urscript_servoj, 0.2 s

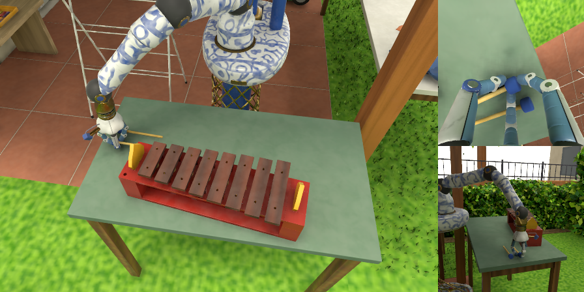R joints 23 67 -30 76 37 44 87, 483 -375 17, 0 -6 -100, -86 -51 3, 23, tips 0 -18 146, 17 10 146, -17 10 146. Torso joints 588. Base. Camera 1114 102 901, -60 -9 -79, -16 99 0
servoj([0.3965, 1.1735, -0.5176, 1.3296, 0.6438, 0.7632, 1.5101])
rq_move(215)
set_thumb([0.000, -0.018, 0.146])
set_index([0.017, 0.010, 0.146])
set_middle([-0.017, 0.010, 0.146])
set_torso([0.588])
set_base([0.000, 0.000, 0.0000])

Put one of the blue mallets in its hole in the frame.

rq_move(241)
set_thumb([0.000, -0.011, 0.143])
set_index([0.008, 0.004, 0.141])
set_middle([-0.007, 0.005, 0.141])
